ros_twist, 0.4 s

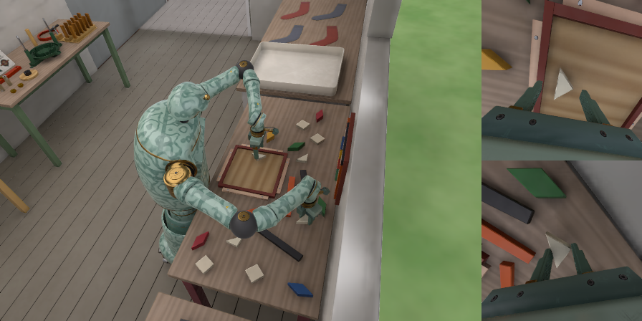R 583 -293 57, 1 0 -100, 62 -78 0, 37. L 415 113 60, 0 0 -100, -35 -94 0, 73. Base. Camera 400 -1021 1242, -5 67 -74, 100 -3 -9

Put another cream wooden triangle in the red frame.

right_twist: {linear: {x: -0.122, y: 0.157, z: 0.032}, angular: {x: 0.01, y: 0.00, z: 0.24}}
right_gripper: {position: 0.031}
left_twist: {linear: {x: 0.151, y: 0.126, z: 0.006}, angular: {x: 0.00, y: 0.00, z: -0.29}}
left_gripper: {position: 0.073}
cmd_vel: {linear: {x: 0.000, y: 0.000}, angular: {z: 0.000}}
